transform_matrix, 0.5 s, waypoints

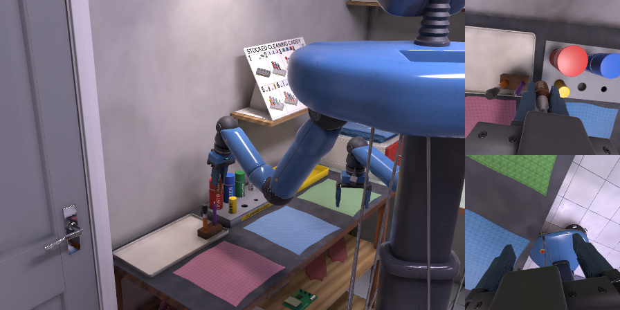R 527 69 92, 0 0 -100, 0 -100 0, 94. L 483 564 180, 13 17 -98, 77 -64 -1, 23. Base. Camera -1204 334 938, 93 10 -36, 11 -99 0
right matrix: 1.000 0.000 0.000 0.527 0.000 -1.000 -0.001 0.069 0.000 0.001 -1.000 0.092; gripper: 0.094
left matrix: 0.629 0.766 0.132 0.483 0.748 -0.643 0.166 0.564 0.212 -0.006 -0.977 0.180; gripper: 0.023
base: 0.000 0.000 0.000

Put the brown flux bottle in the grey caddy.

right matrix: 1.000 0.000 0.000 0.527 0.000 -1.000 0.000 0.069 0.000 0.000 -1.000 0.092
left matrix: 0.604 0.787 0.125 0.563 0.770 -0.616 0.165 0.482 0.207 -0.003 -0.978 0.160; gripper: 0.000
